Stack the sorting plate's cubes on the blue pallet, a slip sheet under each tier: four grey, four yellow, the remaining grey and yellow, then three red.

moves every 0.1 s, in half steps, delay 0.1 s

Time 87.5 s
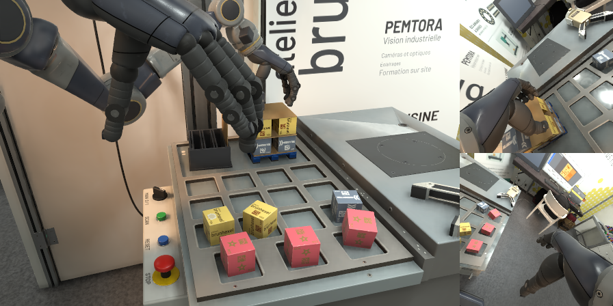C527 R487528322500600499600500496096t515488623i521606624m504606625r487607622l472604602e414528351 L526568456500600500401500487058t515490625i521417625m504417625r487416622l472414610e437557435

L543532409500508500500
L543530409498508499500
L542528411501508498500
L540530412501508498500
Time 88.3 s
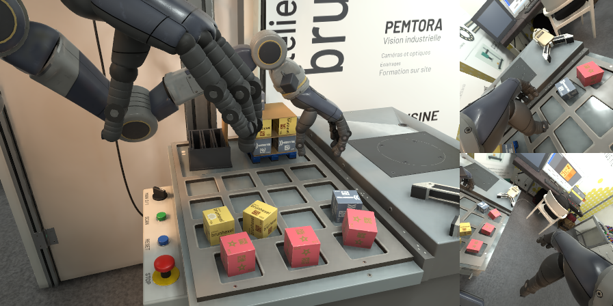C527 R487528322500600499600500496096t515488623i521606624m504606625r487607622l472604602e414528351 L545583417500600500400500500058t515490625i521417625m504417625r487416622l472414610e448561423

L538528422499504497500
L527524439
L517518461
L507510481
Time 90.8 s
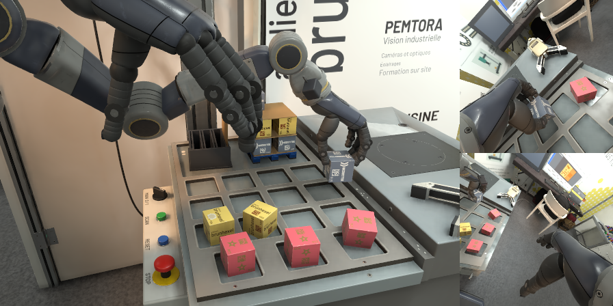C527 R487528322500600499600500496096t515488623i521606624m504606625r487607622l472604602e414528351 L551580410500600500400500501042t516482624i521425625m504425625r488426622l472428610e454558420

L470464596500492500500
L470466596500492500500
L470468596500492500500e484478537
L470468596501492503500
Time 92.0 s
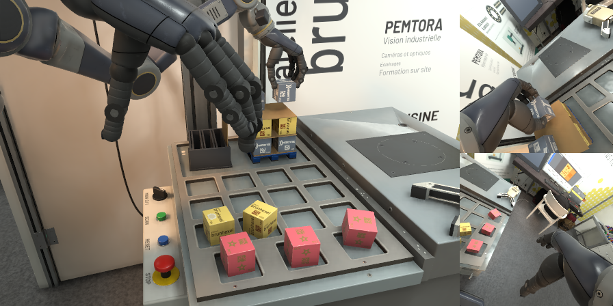C527 R487528322500600499600500496096t515488623i521606624m504606625r487607622l472604602e414528351 L532560476500600500401500483042t516482624i521425625m504425625r488426622l472428610e445544441

L486522538t499481496i499510498r500503499
L495526511
L497516501
L498504499
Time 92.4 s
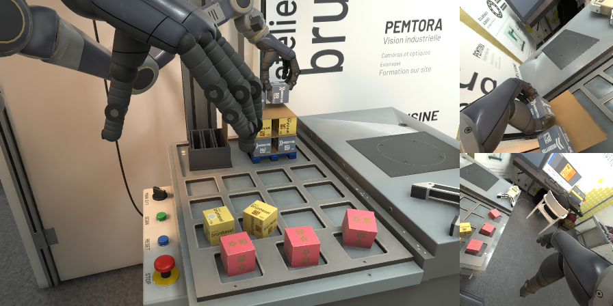C527 R487528322500600499600500496096t515488623i521606624m504606625r487607622l472604602e414528351 L530565483499600500401499483042t516482624i521425625m504425625r487426622l472428610e444541443

hold
L498498496
hold
Lt499485498i500508499m501505499r500502500
L498506499498500499500t500495500i500503500m500502500r500501500
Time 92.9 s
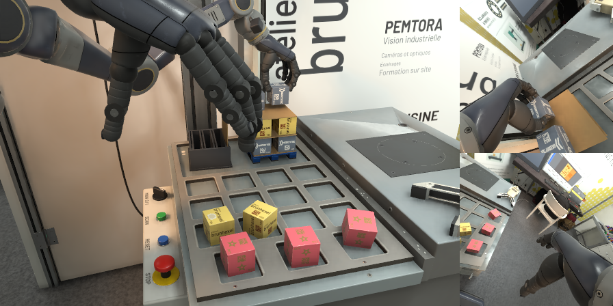C527 R487528322500600499600500496096t515488623i521606624m504606625r487607622l472604602e414528351 L530566483500600500401500483042t515482624i521425625m504425625r487426622l472428610e444542443

L498516499t500501500i500499500m500499500r500499500l500499500
L498514496498500499500t500502500i500498500m500498500r500498500l500497500
Lt500502500i500496500m500496500r500496500l500496500
L498498499t500503500i500496500m500496500r500495500l500495500
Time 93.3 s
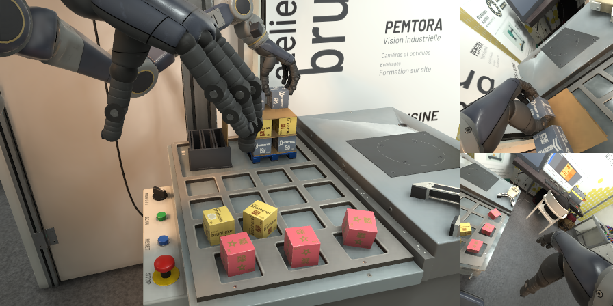C527 R487528322500600499600500496096t515488623i521606624m504606625r487607622l472604602e414528351 L530569483500600499401500483046t515485625i521423625m504424626r487424622l472427610e443543442

L498494499
L498470496m500498500r500497500l500493500
L496450488500498500500t500503500i500497500m500497500r500496500l500492500
L489456453500496500500m500497500
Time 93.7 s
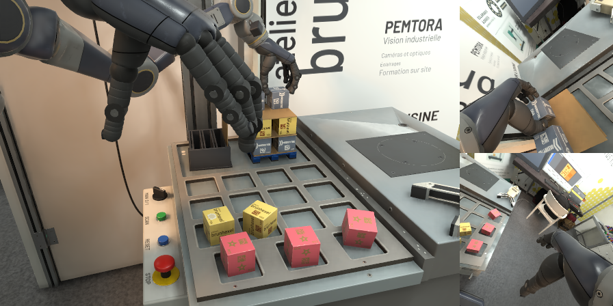C527 R487528322500600499600500496096t515488623i521606624m504606625r487607622l472604602e414528351 L530566483500600499401500483053t515487625i521420625m504420626r487419622l472421610e444542442

L483480417500492500500
L480506399500484500500e472562476
L480524394500478500500
L480534394499476502500
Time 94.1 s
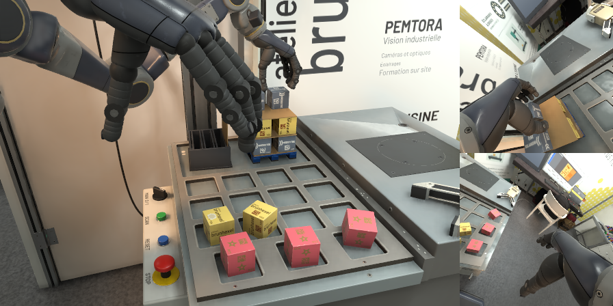C527 R487528322500600499600500496096t515488623i521606624m504606625r487607622l472604602e414528351 L527562468501600500403501476058t515490625i521417625m504417626r487416622l472415610e440550440

L480536394499474502500
L480536394500472500500
L479536396500472500500
L479536396499474502500e492536455
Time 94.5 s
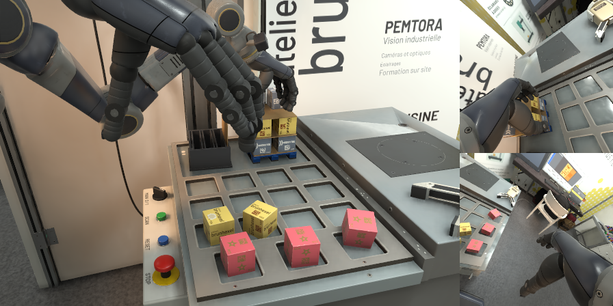C527 R487528322500600499600500496096t515488623i521606624m504606625r487607622l472604602e414528351 L523569445501600500410501456058t515490625i521417625m504417626r487416622l472415610e436564429

L479534396499474502500
L481534397499474502500
L481536397500474500500
L481536397502474501500
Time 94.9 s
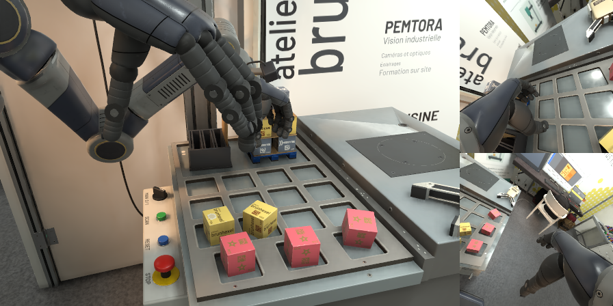C527 R487528322500600499600500496096t515488623i521606624m504606625r487607622l472604602e414528351 L519578422501600500421500439058t515490625i521417625m504417626r487416622l472415610e435572418

L481534397501476503500e511512462
L481534400499480502500e513508468
L482534407500486500500e508510467
L485528428500494500500e504508474
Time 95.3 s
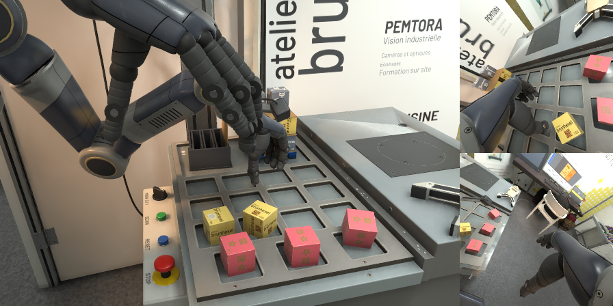C527 R487528322500600499600500496096t515488623i521606624m504606625r487607622l472604602e414528351 L515586400500600500433500425058t515490625i521417625m504417626r487416622l472415610e436575409

L488522451
L494512475
hold
L498498499
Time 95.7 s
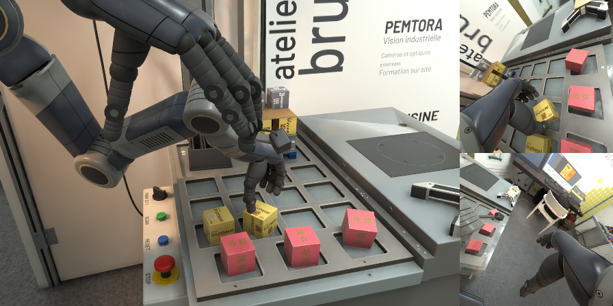C527 R487528322500600499600500496096t515488623i521606624m504606625r487607622l472604602e414528351 L512591389500600500436501424058t515490625i521417625m504417626r487416622l472415610e436577404

hold
L498502499
L498518499
L498532499500498500500t500499500m500501500r500502500l501502500
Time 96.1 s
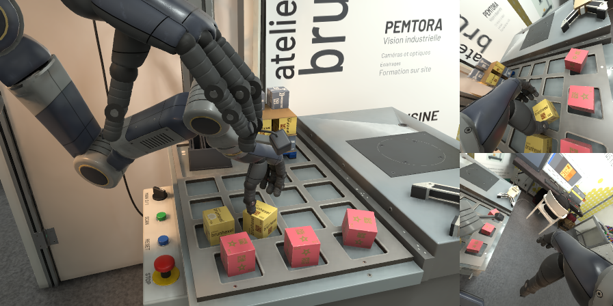C527 R487528322500600499600500496096t515488623i521606624m504606625r487607622l472604602e414528351 L512592389500600500435500424058t515490625i521417625m504417626r487416622l472415610e436577404

L498534499t500494500i500503500m500502500
L498528499t500496500m500504500r500503500
L498516499t500495500i500505500m500505500r500505500l500508499
L498508499t500496500i500505500m500505500r500505500
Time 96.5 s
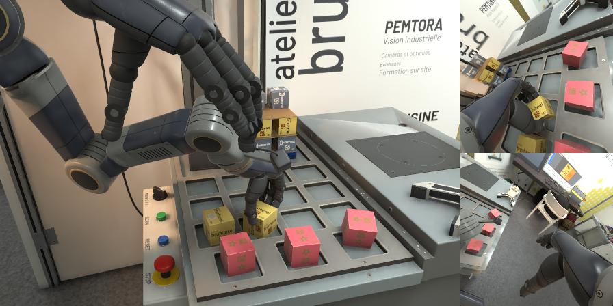C527 R487528322500600499600500496096t515488623i521606624m504606625r487607622l472604602e414528351 L512599389500600500436500423051t515486625i521420625m504420626r487419622l473417610e432579403

Lt500496500i500505500m500505500r500505500l500503500
L499496497t500501500i500502500m500502500r500506500l500502500
L499484497t500493498i500503499m500502499l500503500
L499470502t500484497i500506499m500503499r500502500
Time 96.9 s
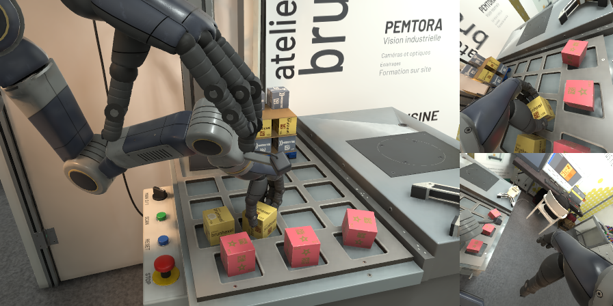C527 R487528322500600499600500496096t515488623i521606624m504606625r487607622l472604602e414528351 L512599389500600500436500423046t516485625i521424626m504424626r487425622l473424609e432579402

L498454511500502500500t501478496i500509499m500504499r500502499
L499442525500506500500t500481497m500505499r501503499
L501438552500512500500t500480496i500512498m500507498l500502500e513486533
L504444575500520500500e500486542
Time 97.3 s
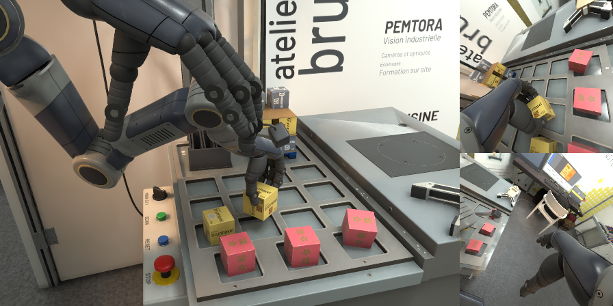C527 R487528322500600499600500496096t515488623i521606624m504606625r487607622l472604602e414528351 L513588393500600500433500425042t516481624i521424626m504424625r487425622l473426609e435577405

L503452588500526500500e487488541
L504460594500530500500e481488540
L503464595500532500500e482486541
L503464595500530500500e487484544
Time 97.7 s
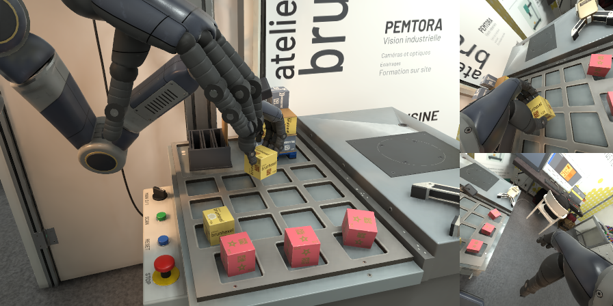C527 R487528322500600499600500496096t515488623i521606624m504606625r487607622l472604602e414528351 L514579413500600500420499441042t516481624i521424625m504425625r488425622l473428609e433574414

L503464595501530498500e491478546
L505464596501530498500
L504464598501530498500
L503464595501530498500
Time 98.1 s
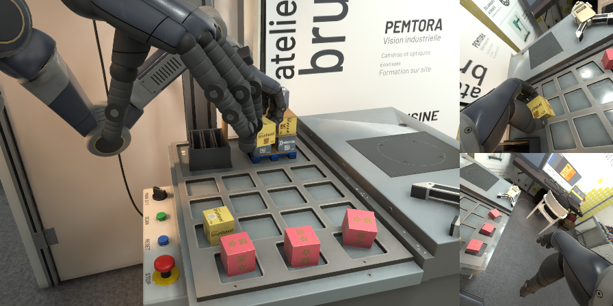C527 R487528322500600499600500496096t515488623i521606624m504606625r487607622l472604602e414528351 L515571435500600500408500461042t516481624i521424625m504425625r488425622l473428609e431570424

L501466594500528500500
L502468593500524500500
L504474582501516498500e504458540
L502486567501508498500
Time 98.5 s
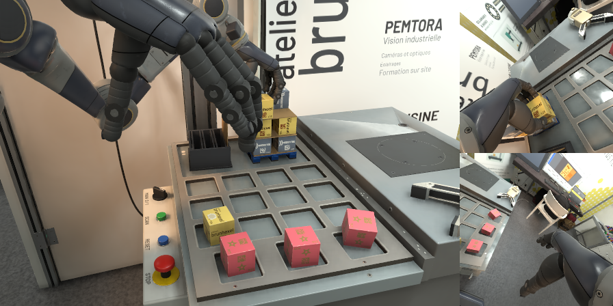C527 R487528322500600499600500496096t515488623i521606624m504606625r487607622l472604602e414528351 L517564456500600499402500480042t516481624i521424625m504425625r488425622l473428609e432560435

L498504541
L499516518
L500512504
hold
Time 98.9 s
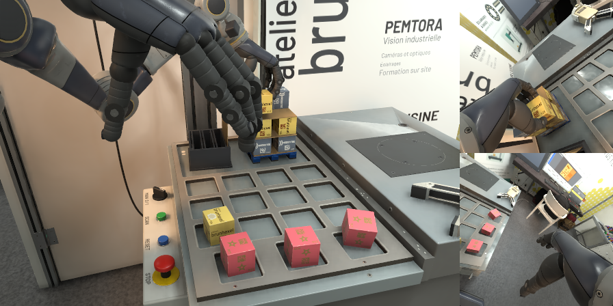C527 R487528322500600499600500496096t515488623i521606624m504606625r487607622l472604602e414528351 L517566465500600499402500482042t516481624i521424625m504425625r488425622l473428609e432557438

Lt499481496
hold
L497500498502500501500t499485497i500509498m501505499r500502500
L497508498504502500500t500495500i500503500m500502500r500501500
L498516496506502501500t500501500i500499500m500499500r500499500l500499500
